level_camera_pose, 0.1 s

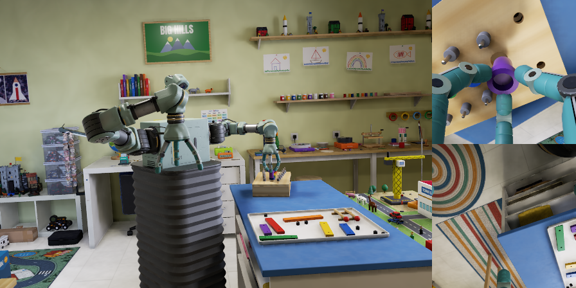R -141 225 1380, 0 100 0, 77 0 64, 142, tips 0 -82 147, 71 41 147, -71 41 147. L 293 413 2255, 0 100 -1, -20 -1 -98, 27, tips 0 21 146, 20 -11 146, -18 -10 146. Base. Camera 557, -1 11 99, 100 5 0
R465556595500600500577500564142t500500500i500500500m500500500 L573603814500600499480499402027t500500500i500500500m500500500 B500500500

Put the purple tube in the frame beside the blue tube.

L573607816499600500480500402012t500493497i491506496m508505496
